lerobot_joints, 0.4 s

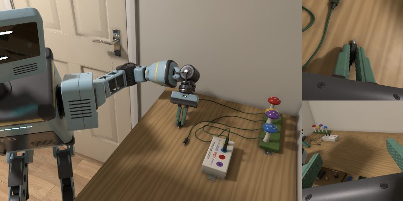R joints 107 60 -30 131 -63 42 -8, 405 -112 316, 23 97 -7, 97 -22 11, 110. L joints -41 30 95 100 -59 95 -75, 107 628 16, 56 -33 -76, -51 -86 0, 12. Torso joints 251. Base. Camera 921 326 685, -82 18 -55, 21 98 1
{"right_j1.pos": 106.8, "right_j2.pos": 59.7, "right_j3.pos": -29.8, "right_j4.pos": 131.5, "right_j5.pos": -63.4, "right_j6.pos": 42.1, "right_j7.pos": -8.4, "right_grip.pos": 100, "left_j1.pos": -40.8, "left_j2.pos": 30.4, "left_j3.pos": 94.8, "left_j4.pos": 100.4, "left_j5.pos": -59.0, "left_j6.pos": 94.5, "left_j7.pos": -75.3, "left_grip.pos": 10, "t1.pos": 250.9, "forward.pos": 0.0, "left.pos": 0.0, "turn_left.pos": 0.0}

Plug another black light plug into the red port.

{"right_j1.pos": 106.8, "right_j2.pos": 59.7, "right_j3.pos": -29.8, "right_j4.pos": 131.4, "right_j5.pos": -63.5, "right_j6.pos": 42.2, "right_j7.pos": -8.4, "right_grip.pos": 100, "left_j1.pos": -43.9, "left_j2.pos": 33.3, "left_j3.pos": 101.5, "left_j4.pos": 103.8, "left_j5.pos": -61.8, "left_j6.pos": 95.6, "left_j7.pos": -78.9, "left_grip.pos": 0, "t1.pos": 250.9, "forward.pos": 0.1, "left.pos": 0.0, "turn_left.pos": 0.0}
